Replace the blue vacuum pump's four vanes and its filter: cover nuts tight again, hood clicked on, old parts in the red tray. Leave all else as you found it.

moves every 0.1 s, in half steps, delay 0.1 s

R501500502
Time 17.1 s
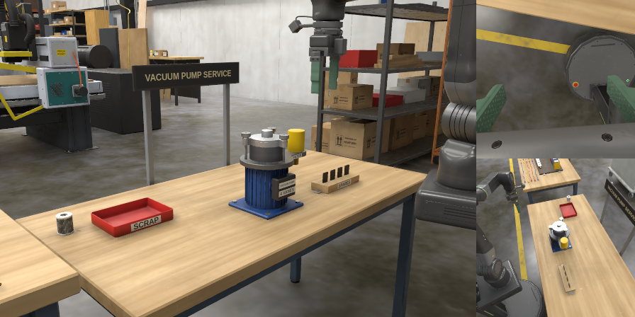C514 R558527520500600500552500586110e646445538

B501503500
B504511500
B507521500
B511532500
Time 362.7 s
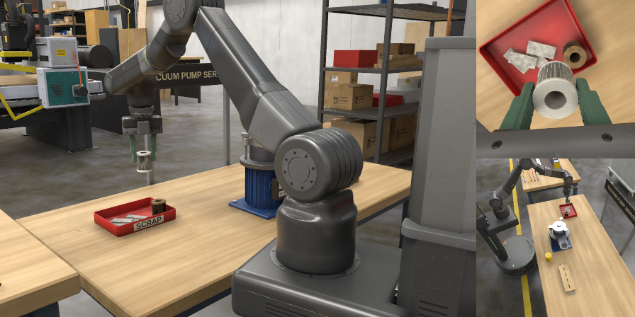C514 R438581563500600500595500530043e483479494

R591456540
R592456541
R592458541
R594458540
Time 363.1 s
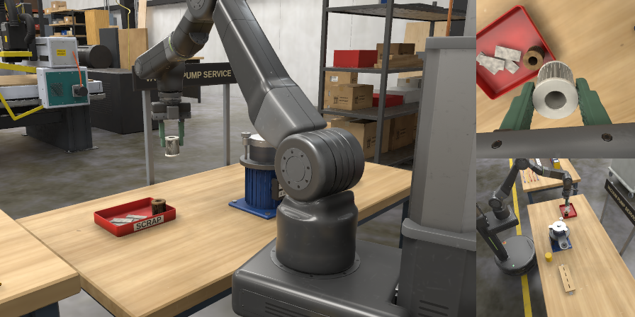C514 R458572573500600500595500530043e495473497

R591460540
R591460540
R594462540
R595464542
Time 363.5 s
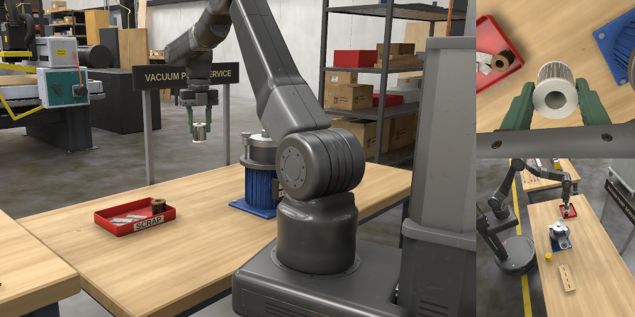C514 R478564582500600500595500530043e505470500

R594464540
R594466540
R595468542
R596472543
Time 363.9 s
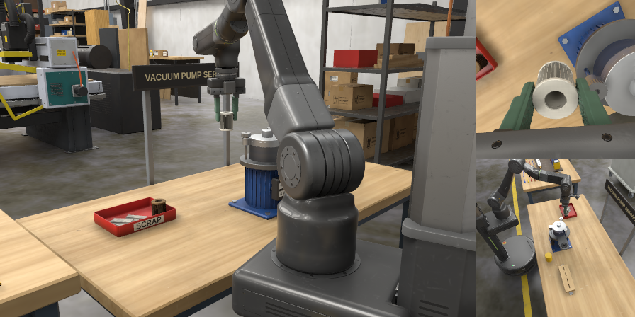C514 R499556591500600500595500530043e515470503

R595474542
R597476540
R598480542
R598484542
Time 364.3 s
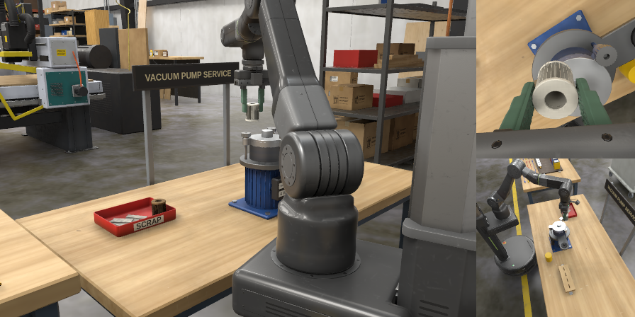C514 R520551601500600500595500530043e524473510

R598492542
R598500542
R595516542
R588534539
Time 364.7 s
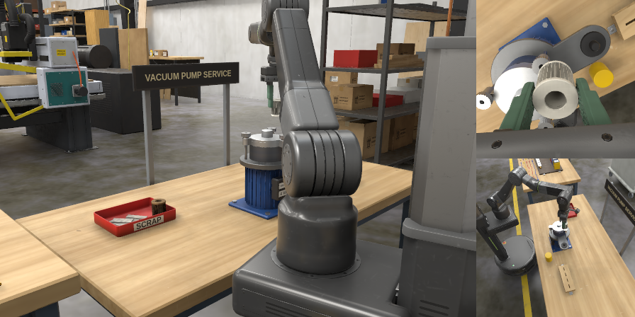C514 R541549610500600500595500530043e533480518

R566554529
R542568516
R518566504
R504558499
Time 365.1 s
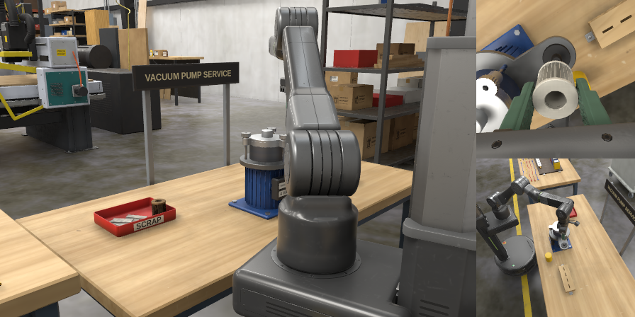C514 R556560617500600500595500530043e540491526

R500548497
R500542497
R500524497
hold
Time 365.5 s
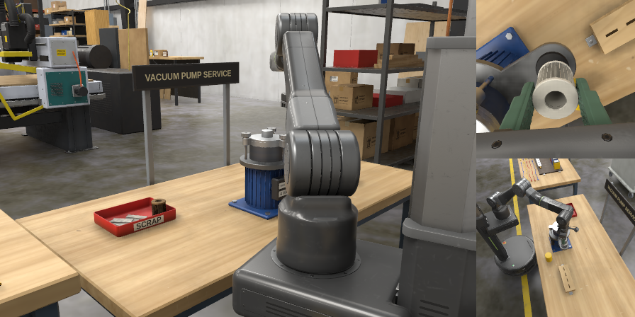C514 R557572617500600500595500530043e540493528

hold
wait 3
R499498496
hold
hold
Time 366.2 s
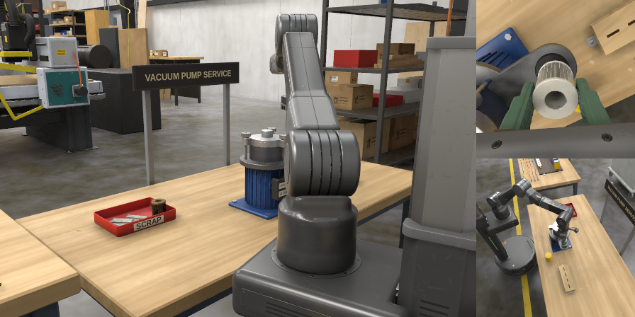C514 R557573617500600500595500530043e540493528

hold
R499498496
R496502495
R495506496
R498508497
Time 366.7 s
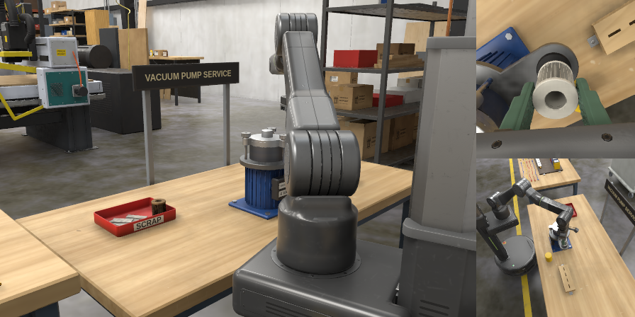C514 R556574617500600500595500530043e540493528

R499506496
R500506497
R499506498
R499508498
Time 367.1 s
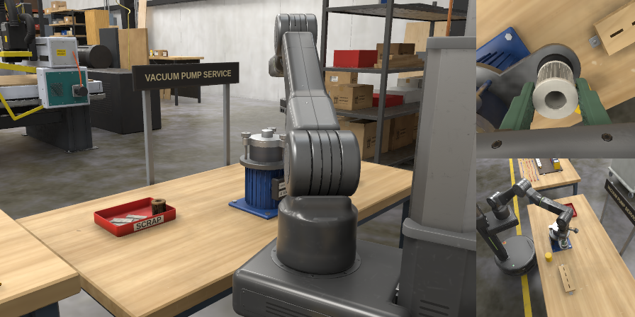C514 R556576617500600500595500530043e540493528

R500508497
R500508497
R500508497
R500508497
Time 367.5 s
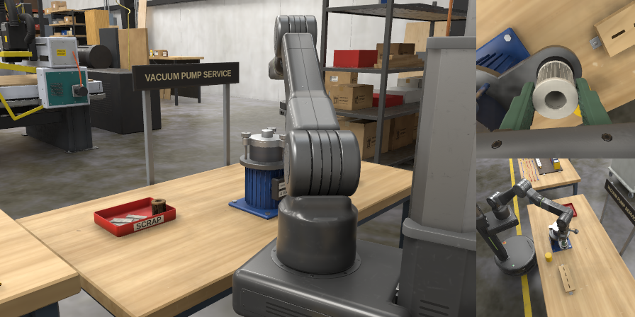C514 R556578617500600500595500530043e540494528

R500506497
hold
hold
R500500497498500501517
hold
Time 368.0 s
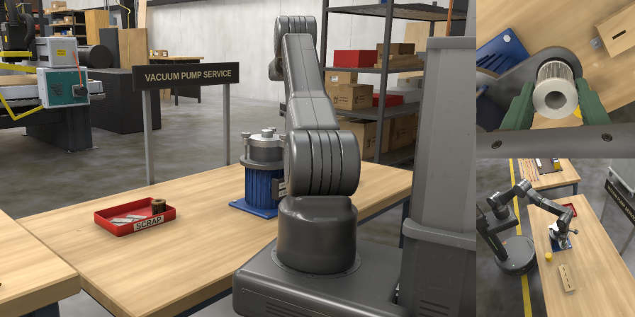C514 R556579617500600501595500530043e540495529

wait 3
R500498497
hold
hold
R500474497
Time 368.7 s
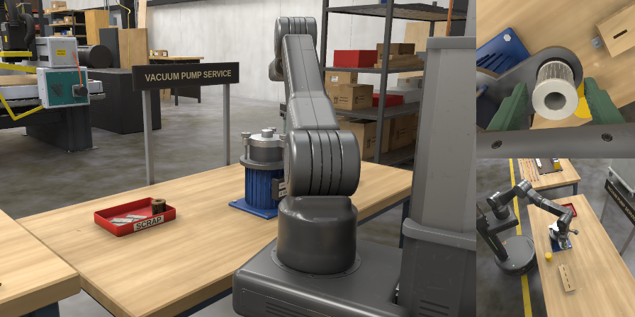C514 R556579617500600500595501530060e540495529

R502452496502500499520
R511442484
R525450469
R547472446
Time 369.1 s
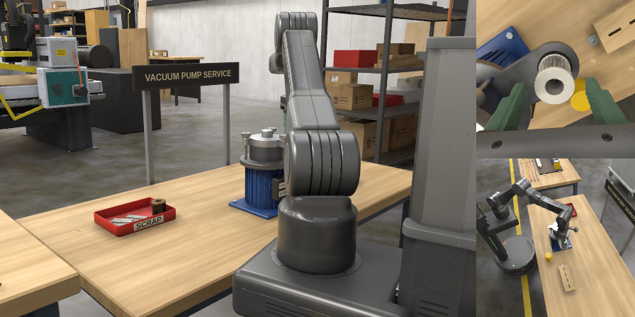C514 R556571616500600500595500530074e540491526

R564500428
R564530425
R557558433
R547580446
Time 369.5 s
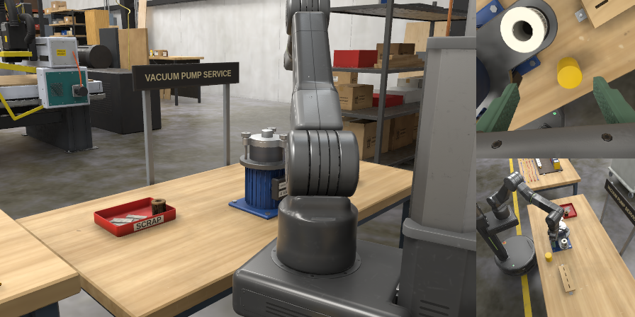C514 R568571603500600501595500530080e546480518

R535592457
R526600468
R516602478
R509590486
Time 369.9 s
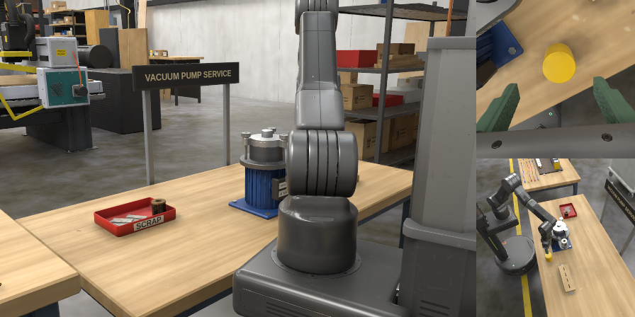C514 R577591593500600500595500530080e551482519

R504570492
R502544496
R500524497
R499508498
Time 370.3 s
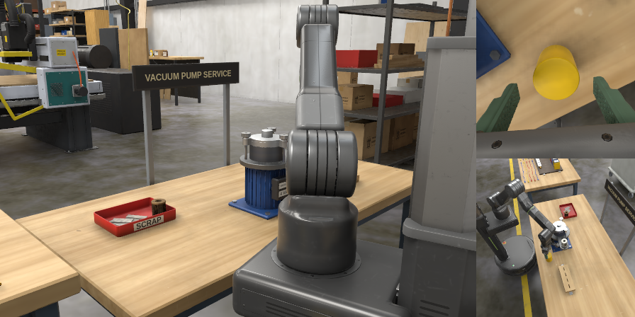C514 R578607591500600500595500530080e552489524

R499502498
hold
hold
R500512497
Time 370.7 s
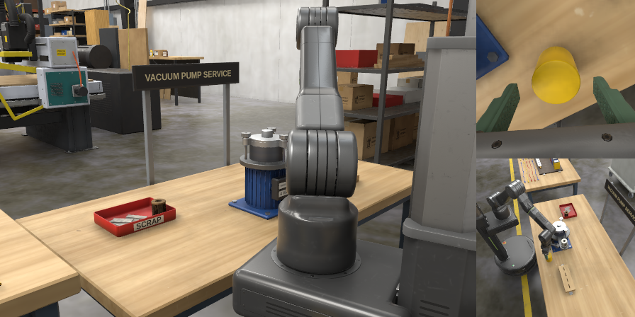C514 R578608591500600500595500530080e552490525

R502528496500502500500
R502538496
R500536497
R499534498
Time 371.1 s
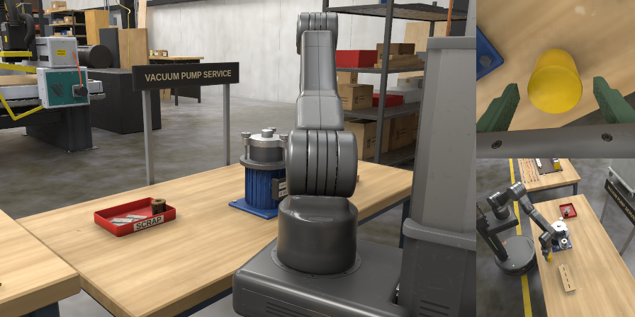C514 R578615591500600500596500529080e553493527

R500528500
R499518498
hold
hold
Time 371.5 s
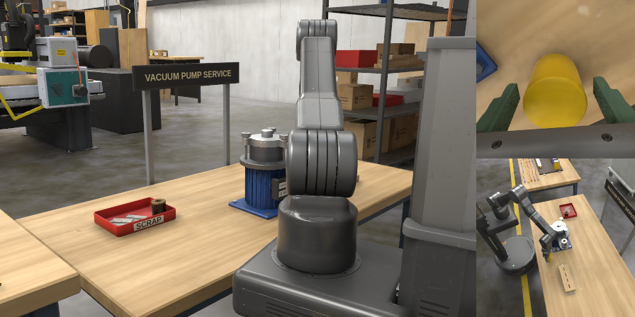C514 R578620591500600500596500529080e553497529

R500496497500500500468
hold
hold
hold
hold
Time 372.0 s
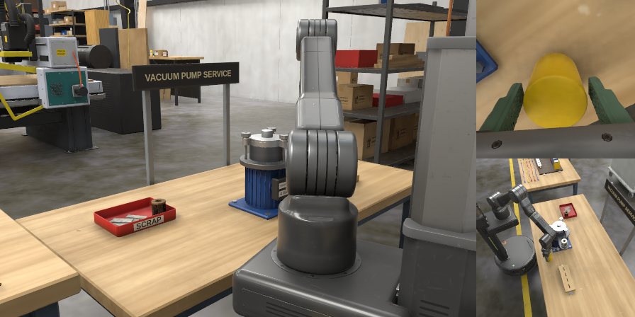C514 R578620591500600500596500529059e553496529

hold
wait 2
R500476500
R500452500
R497424500
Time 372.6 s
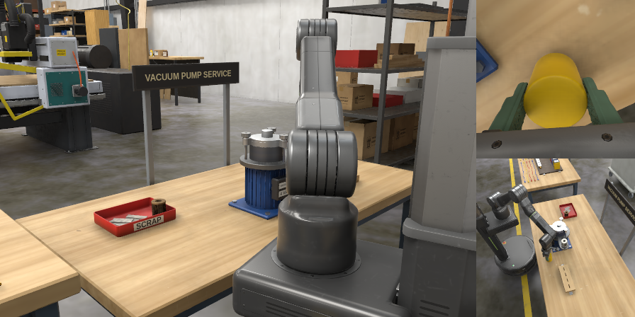C514 R578618591500600500596500529057e553496528

R497408500
R495398504
R492398506
R490398510
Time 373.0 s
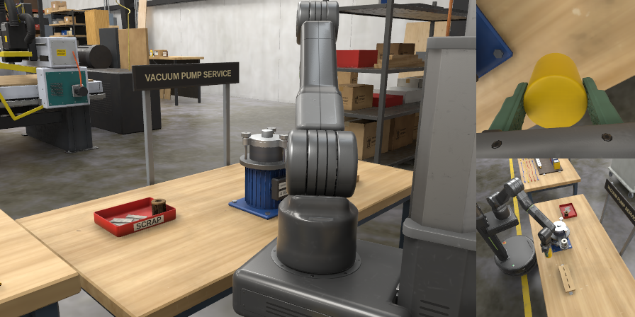C514 R578600592500600500596500529057e552485522

R488398514
R483398517
R478400521
R473404527
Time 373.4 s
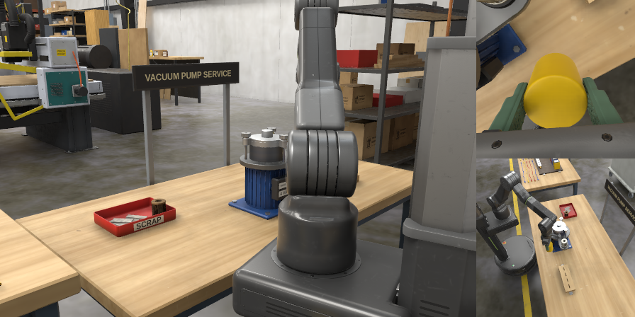C514 R575578595500600500596500529057e549478516

R468408534
R461416541
R454426549
R448450558
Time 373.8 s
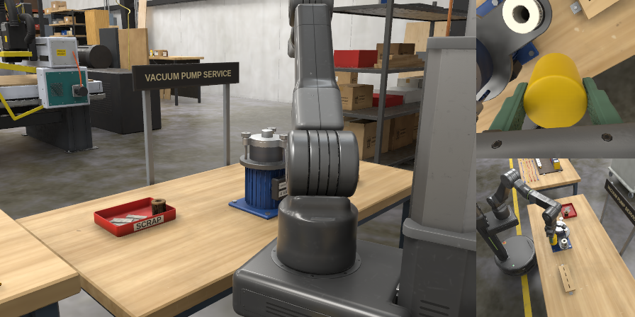C514 R568558603500600500596500529057e546477515

R447480559
R456516548
R470540530
R485546513
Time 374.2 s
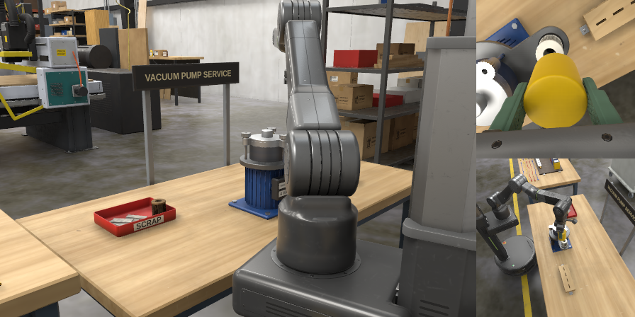C514 R557553615500600500596500529057e541487524

R497538502
R500520497
hold
R500498497
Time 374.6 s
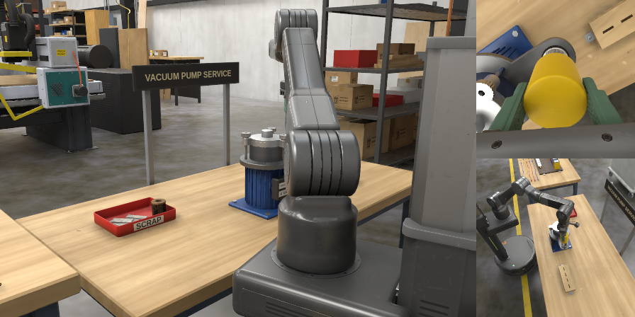C514 R556561617500600500596500529057e540491526

hold
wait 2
R500516497
R500534497
R500544497
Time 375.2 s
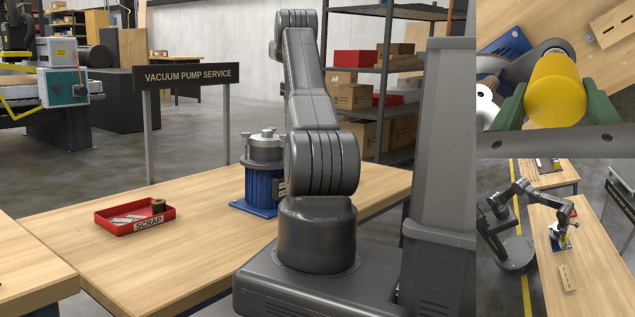C514 R556563617500600500596500529057e540491526

R500544497
R500542497
R500540497
R500528497
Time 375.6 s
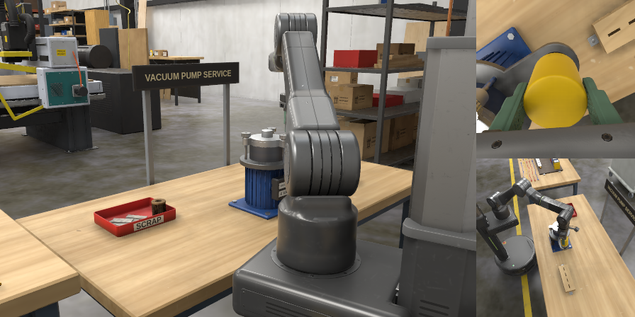C514 R556573617500600500596500529057e540493528

R500520497
R500514497
R500516497
R500516497
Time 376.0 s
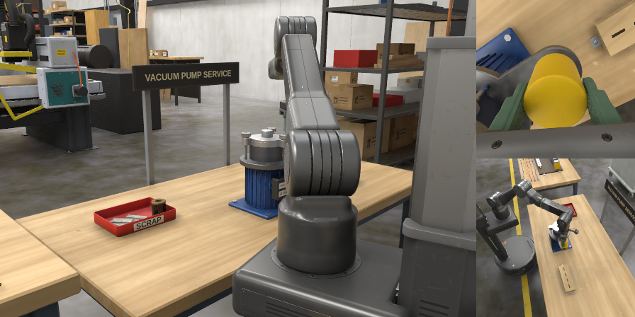C514 R556578617500600500596500529057e540495529

R500522497
R499524498
hold
hold
